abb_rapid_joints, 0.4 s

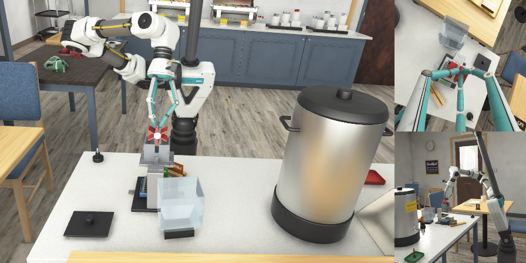R joints 152 44 -107 99 -81 88 -32, 644 -176 269, 45 -8 -89, -12 -99 2, 0, tips 0 -8 198, 3 3 199, -4 3 199. Torso joints 142. Base. Camera 1544 -216 700, -88 17 -45, 15 99 8
MoveAbsJ [152.4,44.4,-106.5,98.5,-80.6,88.3,-32.5], vmax, fine, tool0;
g_MoveTo 0.0;
Set_thumb [0.0,-8.2,198.4];
Set_index [3.4,2.9,199.2];
Set_middle [-4.1,3.0,199.2];
Set_torso [142.1];
Set_base [0.0,0.0,0.0];

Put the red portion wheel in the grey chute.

MoveAbsJ [152.3,44.6,-106.7,100.3,-81.5,88.1,-30.7], vmax, fine, tool0;
g_MoveTo 29.7;
Set_thumb [0.0,12.4,189.8];
Set_index [-23.0,-13.0,184.2];
Set_middle [21.9,-12.8,185.1];
Set_base [0.0,-0.1,0.0];
